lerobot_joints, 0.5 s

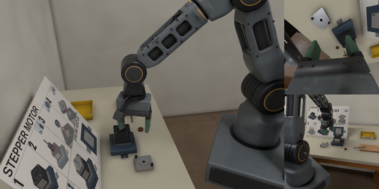R joints -29 18 114 0 48 -75, 414 197 133, 0 0 -100, 97 24 0, 73. Torso joints 519. Base. Camera 138 733 560, 37 -80 -47, -91 -42 -1
{"j1.pos": -29.2, "j2.pos": 17.9, "j3.pos": 114.3, "j4.pos": -0.3, "j5.pos": 47.7, "j6.pos": -74.7, "grip.pos": 77, "t1.pos": 519.5, "forward.pos": 0.0, "left.pos": 0.0, "turn_left.pos": 0.0}

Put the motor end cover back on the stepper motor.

{"j1.pos": -34.6, "j2.pos": 25.2, "j3.pos": 121.3, "j4.pos": 0.2, "j5.pos": 33.5, "j6.pos": -88.3, "grip.pos": 77, "t1.pos": 519.5, "forward.pos": 0.1, "left.pos": 0.0, "turn_left.pos": 0.0}
